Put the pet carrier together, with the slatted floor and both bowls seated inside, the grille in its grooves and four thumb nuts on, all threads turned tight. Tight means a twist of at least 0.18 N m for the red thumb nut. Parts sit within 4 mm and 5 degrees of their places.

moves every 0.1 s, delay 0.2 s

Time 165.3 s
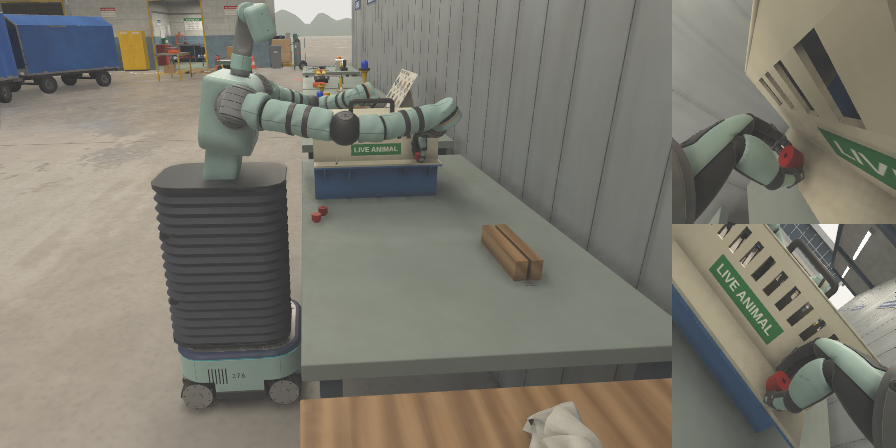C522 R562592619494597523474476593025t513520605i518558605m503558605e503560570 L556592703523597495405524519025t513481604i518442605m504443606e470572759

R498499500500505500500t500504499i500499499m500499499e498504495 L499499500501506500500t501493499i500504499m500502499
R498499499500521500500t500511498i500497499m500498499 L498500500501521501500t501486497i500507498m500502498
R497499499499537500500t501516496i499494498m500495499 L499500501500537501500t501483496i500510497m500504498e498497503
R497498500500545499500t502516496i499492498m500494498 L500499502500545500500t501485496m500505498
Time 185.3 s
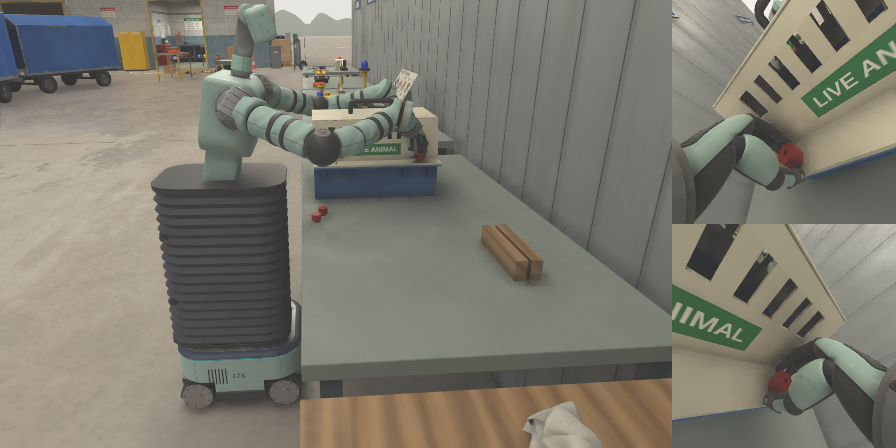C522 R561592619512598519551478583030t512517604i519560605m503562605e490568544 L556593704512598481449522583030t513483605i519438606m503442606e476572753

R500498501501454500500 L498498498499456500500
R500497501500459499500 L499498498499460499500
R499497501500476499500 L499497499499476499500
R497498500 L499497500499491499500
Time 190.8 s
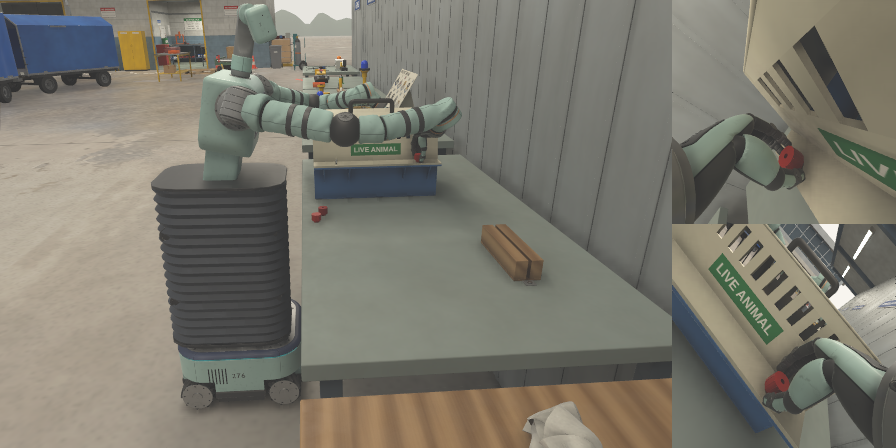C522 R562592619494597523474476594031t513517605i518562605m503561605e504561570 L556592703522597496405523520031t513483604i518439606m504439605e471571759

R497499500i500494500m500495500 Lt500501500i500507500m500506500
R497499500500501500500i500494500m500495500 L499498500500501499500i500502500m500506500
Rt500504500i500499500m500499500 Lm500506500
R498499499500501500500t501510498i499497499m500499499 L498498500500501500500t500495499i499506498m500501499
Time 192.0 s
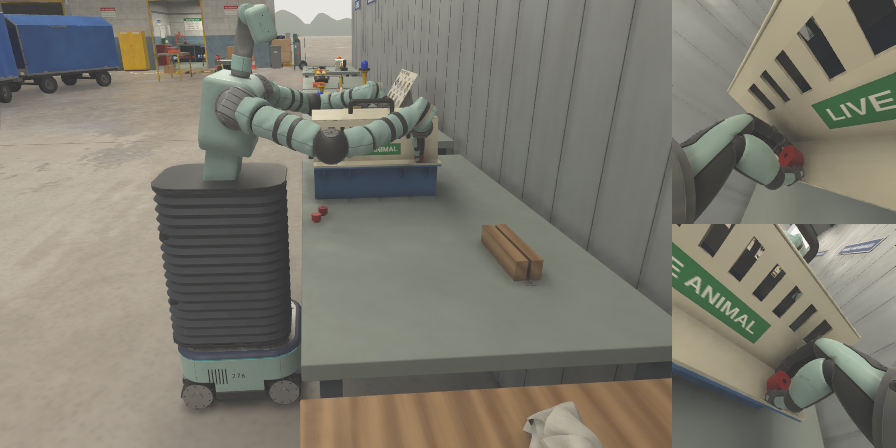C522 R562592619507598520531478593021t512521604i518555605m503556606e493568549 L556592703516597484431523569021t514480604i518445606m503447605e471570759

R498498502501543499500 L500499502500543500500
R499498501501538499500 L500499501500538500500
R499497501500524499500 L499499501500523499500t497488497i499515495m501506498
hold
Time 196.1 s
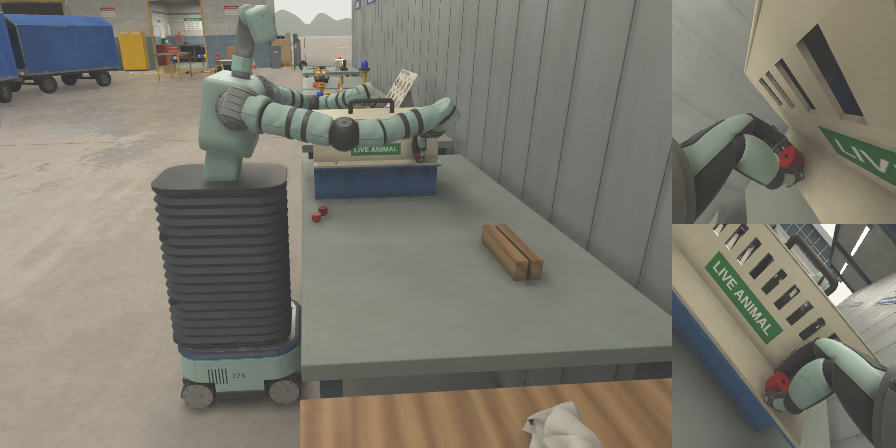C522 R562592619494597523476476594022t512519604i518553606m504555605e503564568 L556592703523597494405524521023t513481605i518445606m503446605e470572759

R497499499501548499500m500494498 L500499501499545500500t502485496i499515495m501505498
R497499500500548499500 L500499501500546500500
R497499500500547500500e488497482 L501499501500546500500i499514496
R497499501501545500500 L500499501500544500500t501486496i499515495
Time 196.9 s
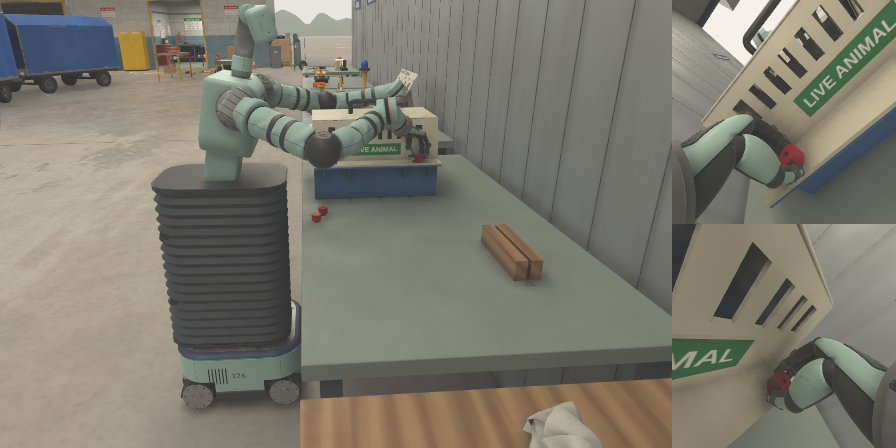C522 R562592619520597510586478546021t511522604i518554606m503557606e490569545 L557592703501597476494524597021t514478604i519444606m504446605e486565742

R497498500499501500500
hold
Lt499486496m500504499
R498498500500500500500 L497498500500500500500
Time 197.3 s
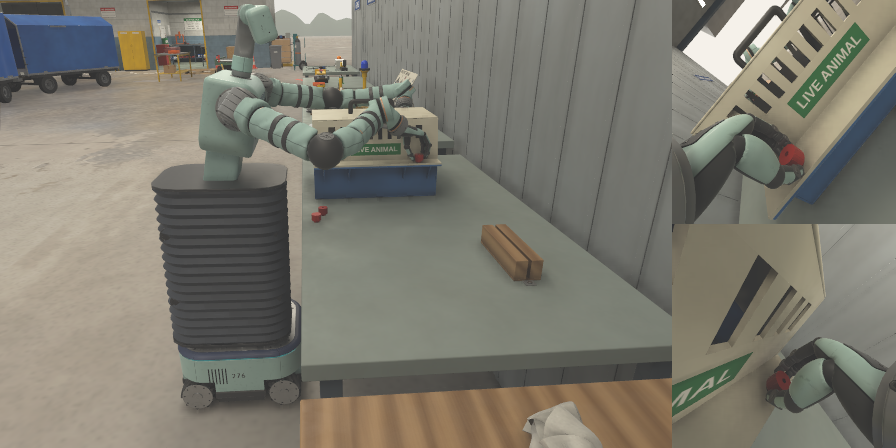C522 R562592619522597508591477533021t512522604i518555606m503557606e491570546 L557592703498597476507524597021t514479604i519444606m504446605e490562736

hold
hold
hold
Rt503507498i499491497m500495498 L497499501500499500500t500491498i499509497m500502499
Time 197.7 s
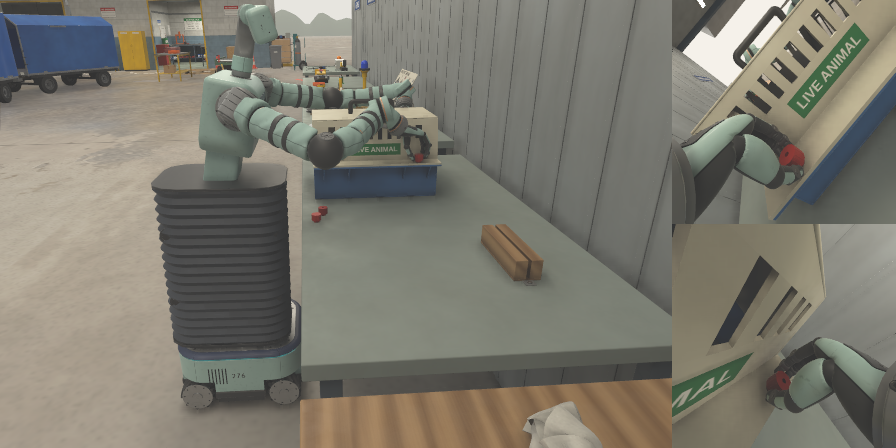C522 R562592619522597508591477533021t512522604i518554606m503556606e491570546 L557592703498597476507524597021t514479604i519444606m504446605e490562736

R497498500500498500500t500501500i500499500m500499500 L497499501500498500500t500499500i500502500m500501500
R497498500500493500500t500499500i500501500m500501500 L497499501500493500500t500501500i500499500m500499500
R498498499500487500500t500498500i500501500m500501500 L497499501500487499500t500502500i500499500m500499500
R498499499499474501500t500498500i500501500m500502500 L497498501500474499500t500502500i500498500m500498500
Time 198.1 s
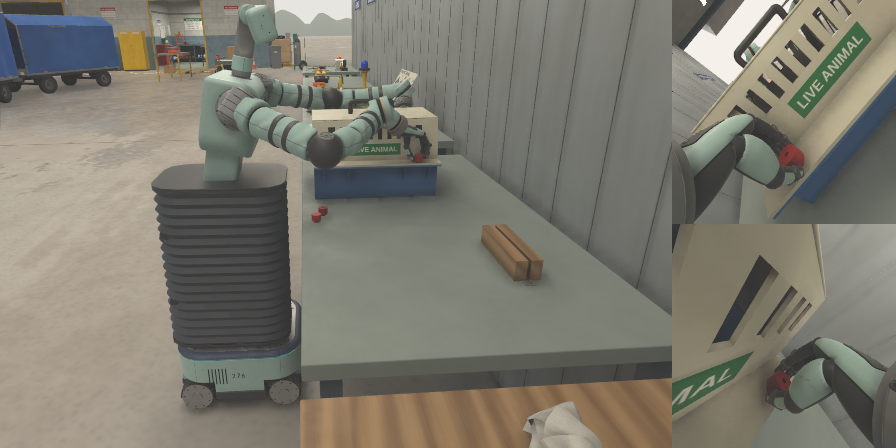C522 R562592619522597508591477535022t512521604i518555606m503557606e491570546 L557592703498597476506524597022t514479604i519443606m503446605e489562737

R499500499499461501500t500497500i500501500m500502500 L497498501500462500500t500502500i500498500m500498500
R500498498500456500500t500496500i500506499m500504499 L497499500500457500500t500503500i500496500m500496500
R501497498501456500500t501498500i500505499 L498498499500457500500t500501500
R502497498501455500500i500503499m500501499 L498498499499457499500m500497500
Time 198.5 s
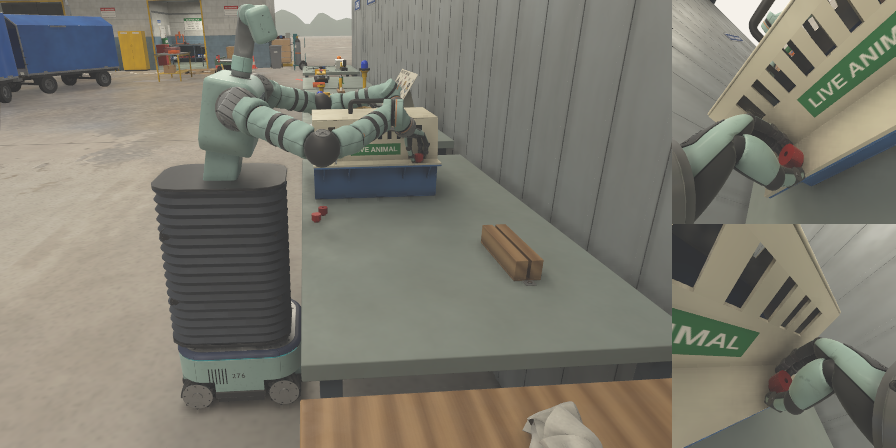C522 R561593619516598514571478567027t512519604i518558606m503560606e489568543 L556592703507597478469523592027t513482604i519441606m503443605e479569751

R501498499501454500500 L497498498499457499500i499499499
R500498501501455500500 L497499497499458500500i499500499
R500498501501458500500 L498498497499460499500i499501499
R499498501500474500500 L499497499499475499500t499500500
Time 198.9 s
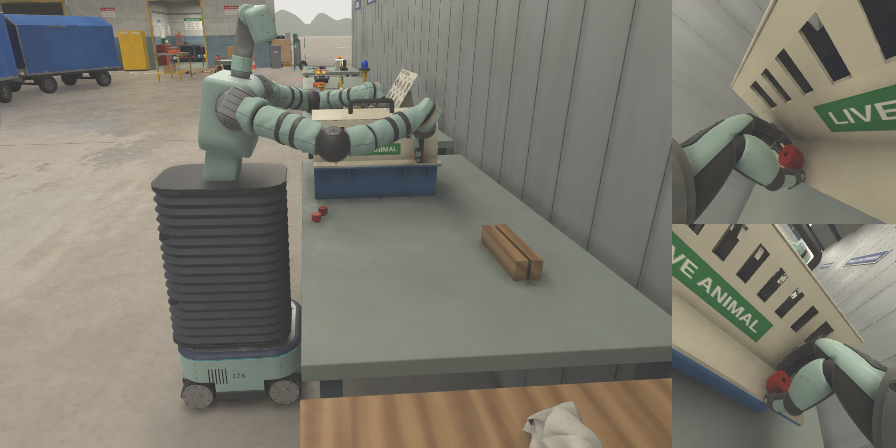C522 R562592618501597523505477597032t512517604i518562605m503562605e496568554 L556593703519598489415522548032t513483604i518438606m503439605e469567762

R497498501499491500500 L500497500500491499500
hold
Ri500499500
Rm500502501
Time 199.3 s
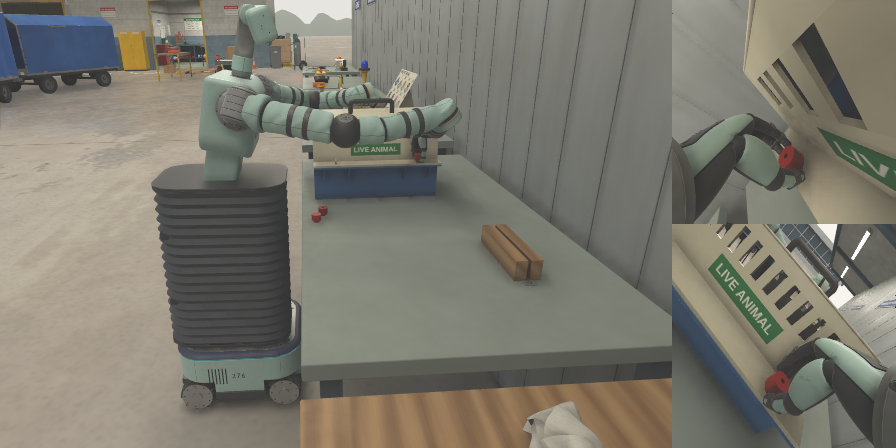C522 R562592619493597523474476593031t512517604i518562605m503561605e504562569 L556592703523597495405523519031t513483604i518439605m503439605e471567760

hold
Rt500505500i500495500m500496500 L499498500t500495500i500504500m500505500
Rm500495500
R498498500t500501500i500495500m500495500e501503506 Lt500495500i500504500m500506500
Rt500499500i500495500m500495500e501504506 Lt500501500i500504500m500506500
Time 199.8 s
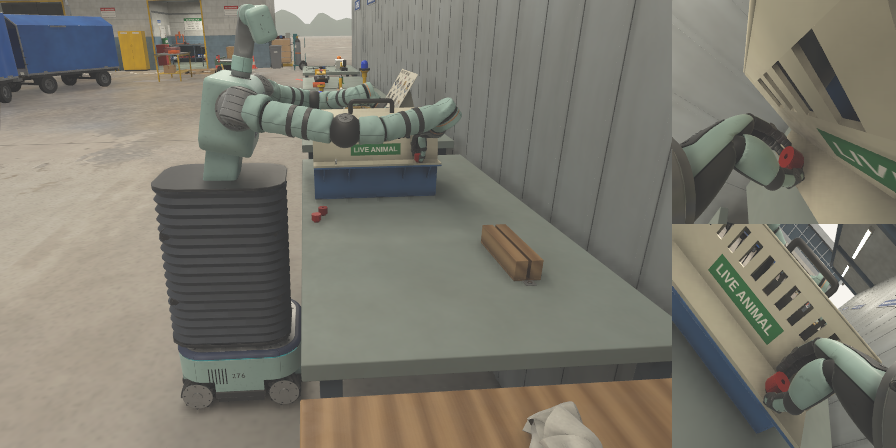C522 R562592619493597523474476594030t513518604i518560605m503560605e504562569 L556592703523597496405523519029t513482604i518440605m503440605e471567760

Ri500495500m500495500 L499498500500501500500i500504500m500506500
R499498500500501499500i500495500m501500500 Lt500495499i500501500m500501499
R498498499500502499500t501505499i500499499m500499499 L498498500500501500500t501488498i500503499m500501499
R498499499500502500500t501511498i499496498m500498499 L498498500500502500500t501483496i500507498m500503498
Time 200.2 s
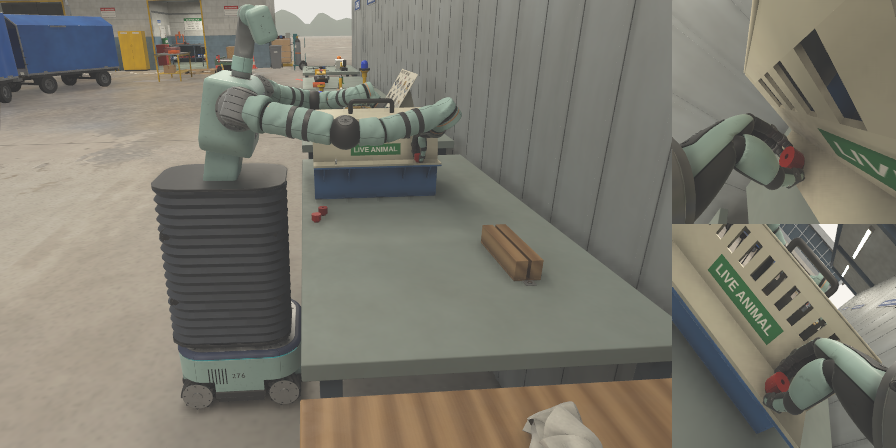C522 R562592619493597523474476594024t513517604i518554606m503554606e504563570 L556592703523597495405523520024t513482605i518444605m503447606e471567760

R498499499500512500500t501514497i499493497m500495498 L499499500500512500500t501484496i499509498m500505498
R498499500500530500500t500510498i499494498m500496498 L499500501500528500500t501484496i499510497m500507497
R497499500500542500500t501511498i499493498 L500499502500539500500e499500500
R497498500501547499500t501513498i500492498m500496499e472516459 L501499502500544500500
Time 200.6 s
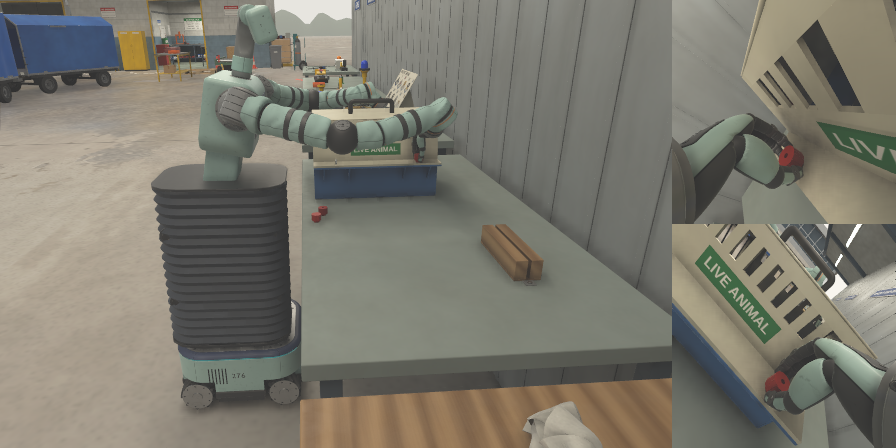C522 R562592619497597523489477597022t513520604i518554605m503554605e502565565 L556592703521597492409523534021t513478604i518443605m503446605e470567761

R497499500501548499500t502514497i500491497m500495498 L501499502499545500500i500511497m501506498
R497499501501548499500t502513497m501494498 L501499502499545500500
R497499502501547499500i499490497e493498490 L501499501499546499500
R497499502501547499500m501493498 L501500501499546499500t498486496
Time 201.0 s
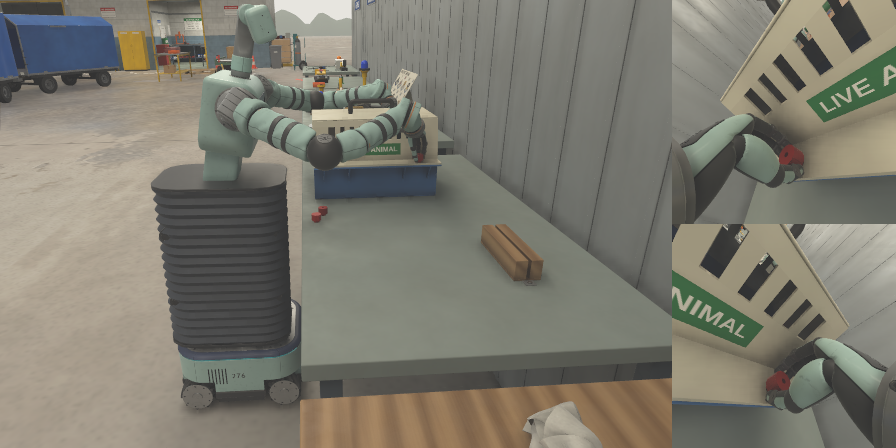C522 R562592619511597519547478585021t512521604i518554605m503556605e491571547 L556592703513597482441522578021t514478604i518443605m503446605e473567759

R498498502501539499500 L500499500500537500500
R498497501501520499500t504511497m500491497 L498499500501519500500
R498497500500506499500 L498499500501506499500t496487496
hold
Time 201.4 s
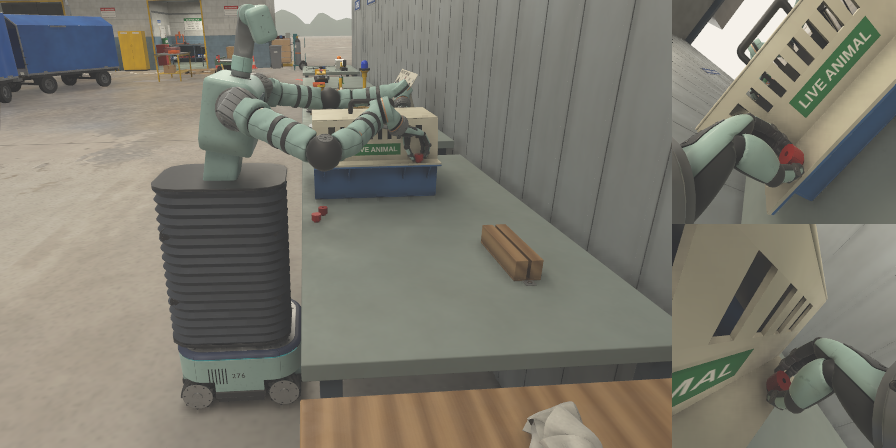C522 R562592619522597509589476538021t511522604i519555605m504557606e490571546 L557592703499597475500525597021t515477604i518442606m503446606e488563741

L497499500500500500500
hold
R498498500
hold
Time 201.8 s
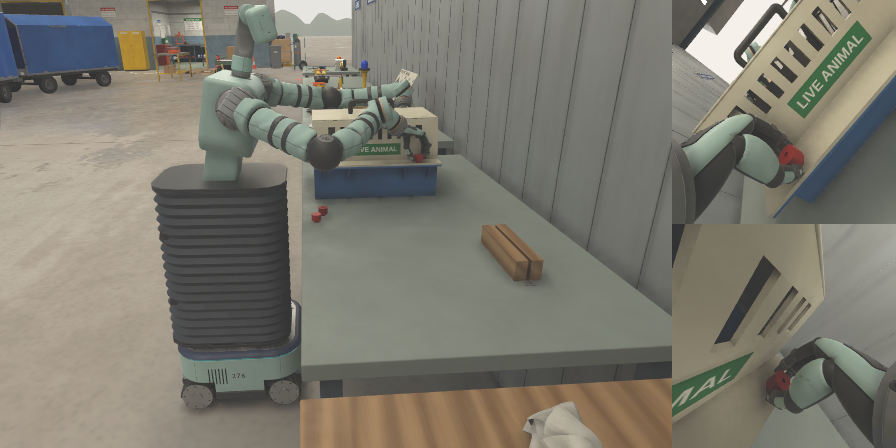C522 R562592619523597508591476533021t512522604i518555605m503556606e491571546 L556592703499597476505524597021t514478604i518443605m503446606e489562739

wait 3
R498498500500499500500t502507498i499493498m500495498 Lt498491498i499508498m500504499
R498498500500498500500t501502500i500498500m500499500 L498499500500498500500t500498500i500502500m500501500
R498498500500494500500t500499500i500501500m500501500 L498499500500494500500t500501500i500499500m500499500e496509503
R498498500500487500500t500499500i500501500m500501500 L498499501500486500500t500501500i500498500m500498500
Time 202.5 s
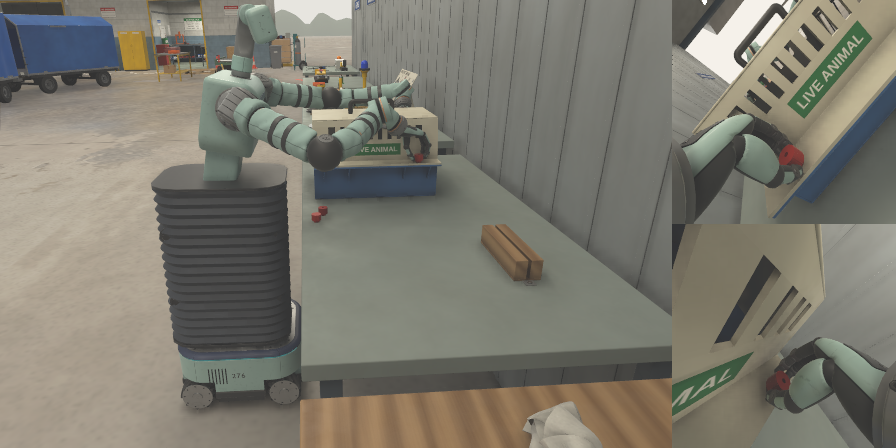C522 R562592619523597508591476534021t512522604i518555605m503556606e490571546 L556592703499597476505524597021t513478604i518443606m503446606e489562739

R498499499499474501500t500498500i500502500m500502500 L498499501500469500500t500501500i500498500m500498500
R499499499499463501500t500497500i500502500m500502500 L497499501500454500500t500502500i500498500m500498500
R500497498500458500500t500497500i500503499m500503499 L496499500500446500500t500503500i500497500m500497500
R501497497500457500500i500504499m500503499 L496498498500444500500e472499530
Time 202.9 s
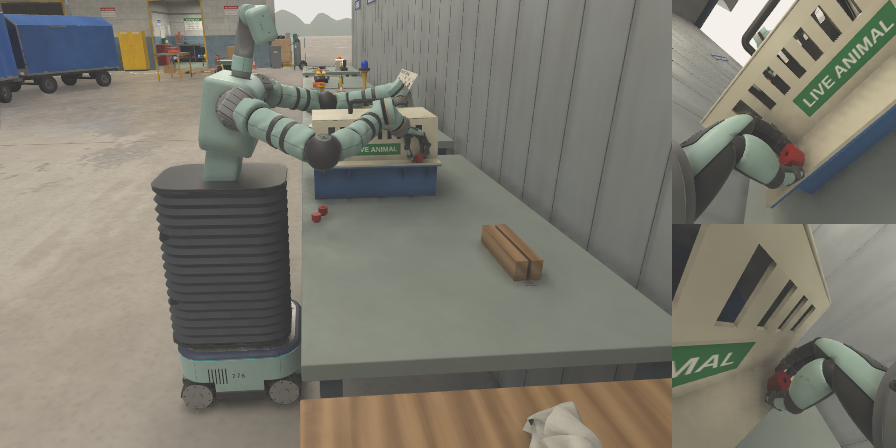C522 R561593619520597512581477554025t512520604i519558606m503559606e489570544 L557592703505597477479523595025t513480605i518440606m503444606e482568748

R501498498501457500500i500503500 L496498496499446499500t500501500m500497500e486497515
R501498499501457500500t501499500i499501500m501501500 L498498496499450499500i500501500
R501499500500457500500 L500497498498464499500
R500498501500457500500 L500497499499484498500i499501500
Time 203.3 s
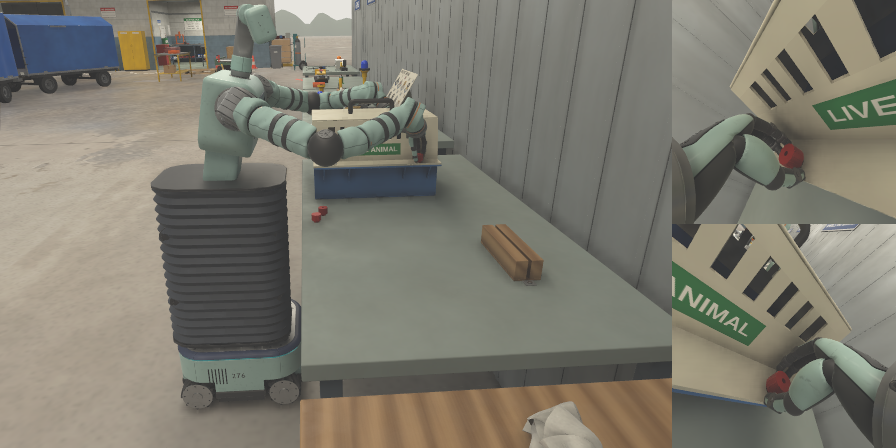C522 R561592619508597521533477592031t512518604i519562605m503562605e493569548 L556592703519598489416522549031t513482605i518438606m503441606e469569761

R499498501500469500500 L499498501t499500500m500499499
R497497502499487499500
hold
R497498499499500500500m500501500
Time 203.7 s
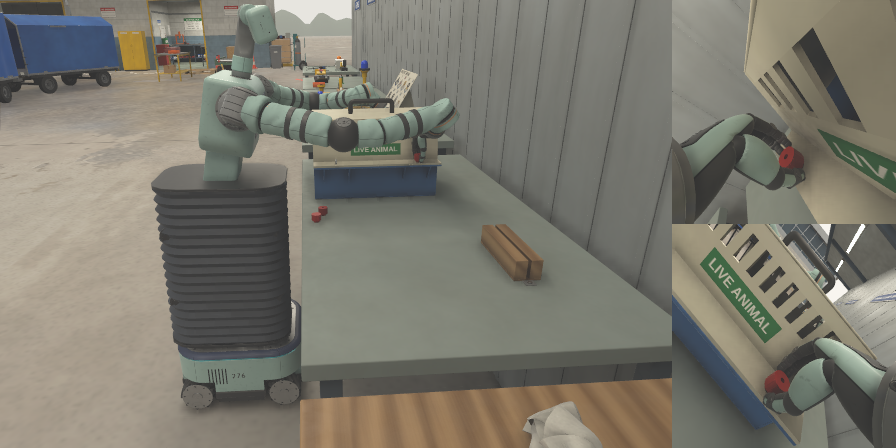C522 R562592619494597524476475594032t513517604i518561605m504562605e503563568 L556592703523597495405524519031t513483605i518439606m503439606e470569760

hold
R499499500m500499500 Lt500498500i500503500m500501500
Rt500504500i500496500m500495500 L499499500t500494500i500506500m500505500
R498499500 Li500507500
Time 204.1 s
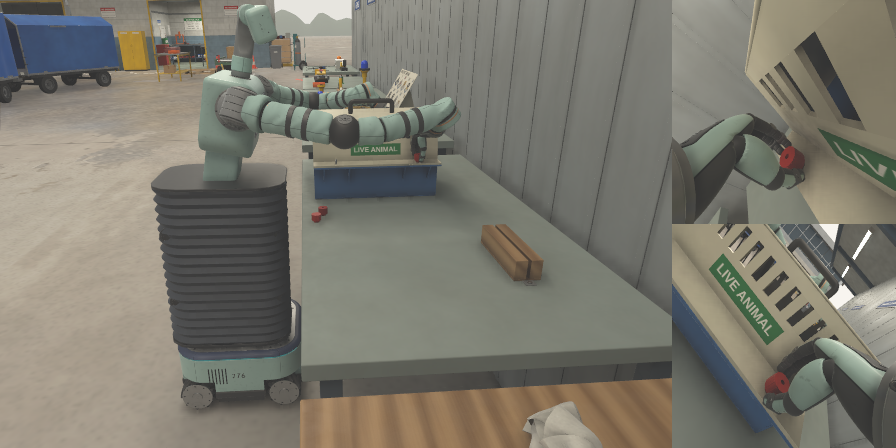C522 R562592619494597523474476594032t513517604i518561605m504561605e503562569 L556592703523597495405524520031t512483605i517439606m503438605e470569760

Rt500499500i500496500m500495500 L499499499t500500499i500507499m500505500
Ri500496500m500495500 L499499499500501500500t500501499i500502499m500505500
Ri500496500m500495500 Lm500505500
R498499500500501500500i500496500m499500500 Lm500505500
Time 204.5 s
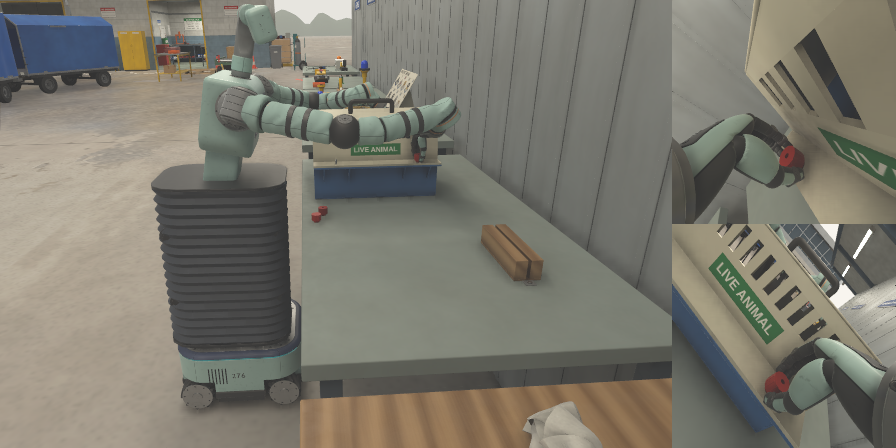C522 R562592619494597523474477594026t513518604i518558605m504557605e503562569 L556592703523597495405524519025t512481605i518444606m503443605e470569760

R498499499500502500500t500502500i500499500m500499499 L498498500500501500500t501495499i500505499m501500499
R498499499500503500500t501508499i500497499m500498499 L499498499500503500500t501489498i500509498m501501498
R498498499500515500500t501513498i500493498m500495498 L499499500500515500500t501484497i500512497m501503498
R497498499500532500500t501514497i500492497m500494498 L498499501500531500500t501485497m500504499
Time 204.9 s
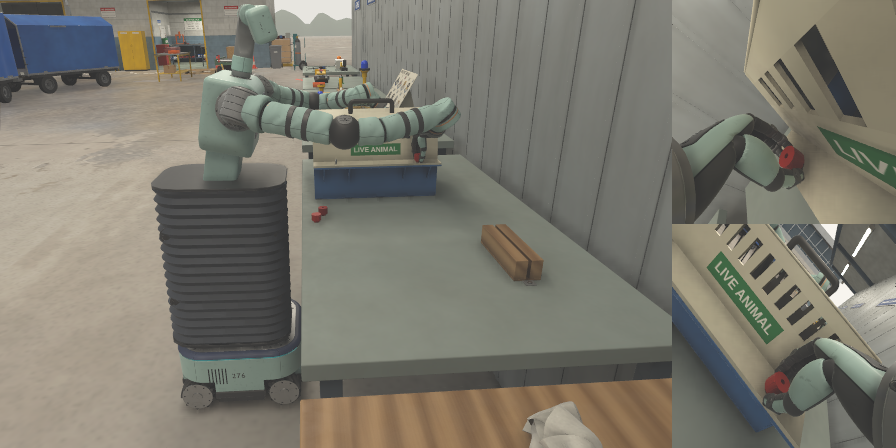C522 R562592619494597523475477594025t513517604i518555605m503555605e503563568 L556592703523597495405524521024t512482604i518444605m503446606e470569760

R497499499500542500500t501515497i499491497m500493498 L499499501500540500500
R497499499500545500500 L500499502500543500500t501488497m500505498
R497499500501545499500t502513497 L501499502500543500500i499512496
R497499500501545499500i500490497m501491497 L501499501500543500500
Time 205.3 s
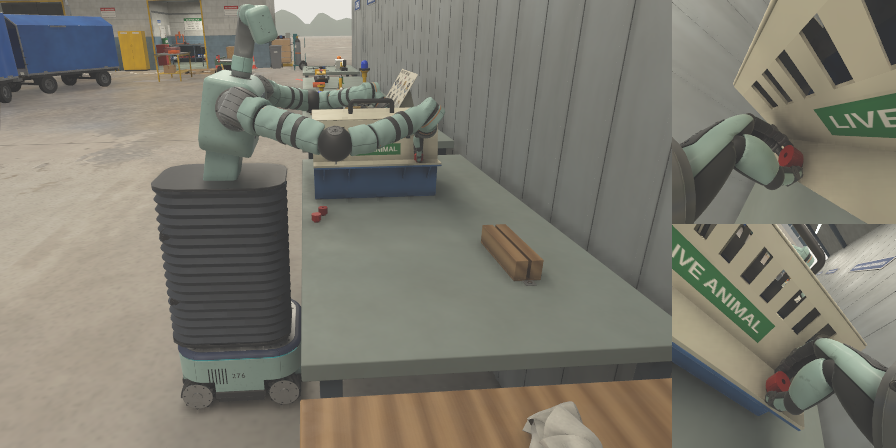C522 R562592619504598522515478596021t512520604i518554605m503555605e496568553 L556592703518597486421523556021t512479604i519444606m503445605e469567762

R497499501501544500500t503512497e494495490 L500499500499544499500
R497499501501543500500 L499499500499543499500
R498498500501532499500 L499499500500531499500
Lt498490498
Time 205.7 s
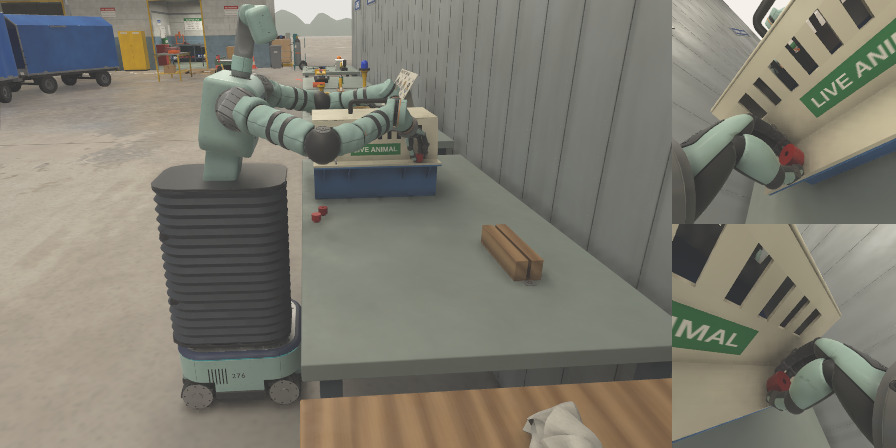C522 R562592619517597515572478565021t511521604i518554605m503556606e490566542 L557592703506597477472524593021t515478604i518443606m503446605e480567751

R497498500500503499500 L497498500501502500500
Lt498489497i499514496
L497499501501500500500t498488497i499513496
R498498499
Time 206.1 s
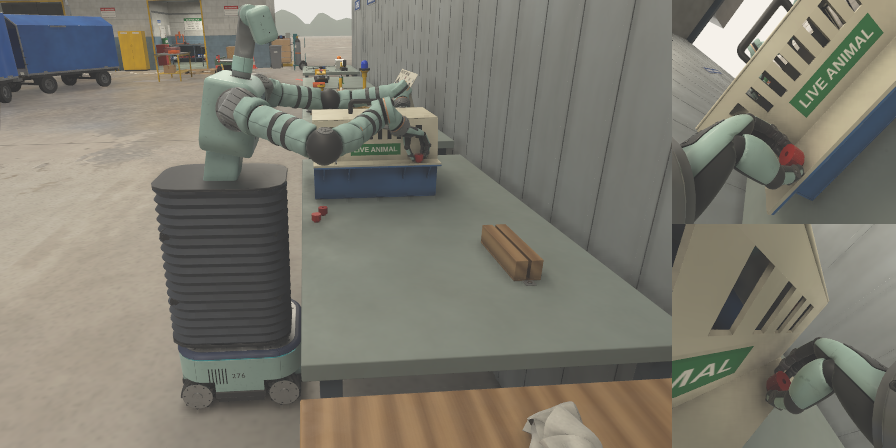C522 R562592619522597510587476543021t512521604i518554605m503556606e490567544 L557592703500597475499525597021t514479604i519444606m503447604e487564742

R498498500 L497498500500500500500
hold
hold
Rt504511497m500489495
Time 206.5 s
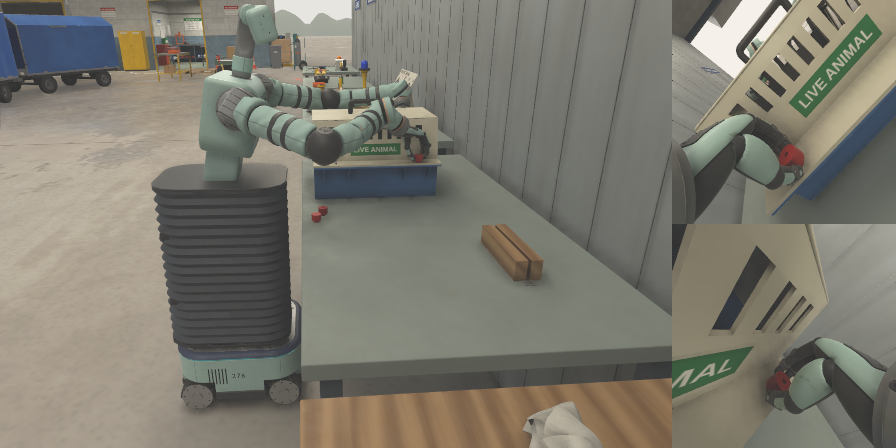C522 R562592619522597510587476543021t512521604i518554605m503556606e490567544 L557592703500597476499524597021t513479604i518444606m503446605e487564742

hold
R498498500
hold
hold
